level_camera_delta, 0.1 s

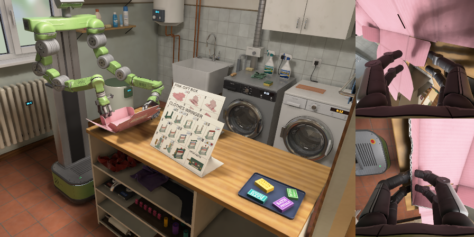R -462 839 1766, 17 99 -3, 75 -15 -65, 0, tips 19 -7 144, 18 5 143, -18 5 143, -18 -7 144. L -168 837 1810, -18 57 -80, 75 61 26, 52, tips 18 34 147, 18 -34 147, -18 -34 147, -18 34 147. Base. Camera 1739, 2 43 90, 100 -4 0

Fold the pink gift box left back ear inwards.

R500503501500500500500t500524484i500466476m500466475r500539470 L478483507506494495501t500500500i500500500m500500500r500500500 B500500500
